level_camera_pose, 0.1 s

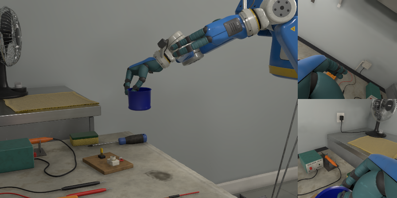R -62 207 1208, -34 80 -49, -82 0 57, 0, tips 15 38 124, 21 51 126, 3 52 125. L 98 40 948, -70 37 61, 58 -21 79, 96, tips 15 12 123, 21 -106 124, 4 -106 125. Base. Camera 413, 0 19 98, 100 1 0
R484552552466580451418500557000t500500500i500500500m500500500 L524510487430537561558479579096t500500500i500500500m500500500 B500500500

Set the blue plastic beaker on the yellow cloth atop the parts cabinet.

Rt501513495i499492497m501495498 B501491500
